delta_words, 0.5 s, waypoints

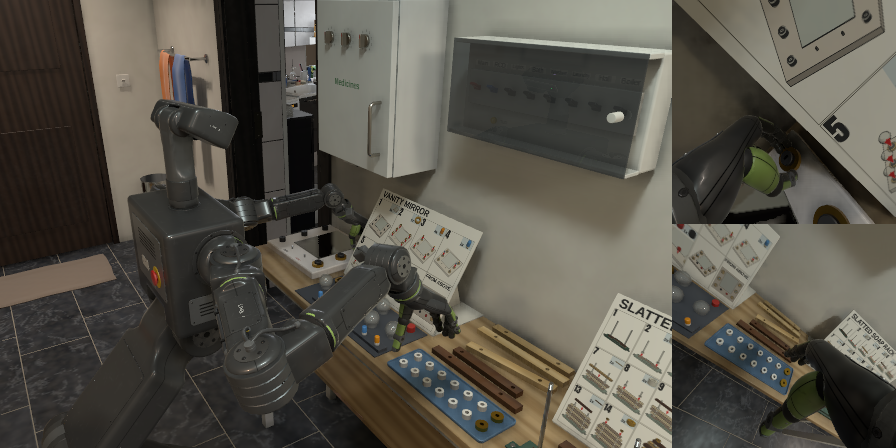R 166 624 923, -1 100 0, 84 1 55, 96, tips 15 -12 123, 21 106 124, 4 106 125, -13 107 122, -28 104 102. L 89 788 1693, 0 100 0, -93 0 -38, 32, tips 15 -23 124, 24 -71 126, 7 -70 125, -10 -43 56, -22 -42 51. Base. Camera 831, 0 38 92, 100 0 0

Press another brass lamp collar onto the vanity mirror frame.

R right 0 tipright 1t500500500 L left 1 up 6 tipaway 0 open 9t500504500i500497500m500494500r500501503l501502506 B500500500
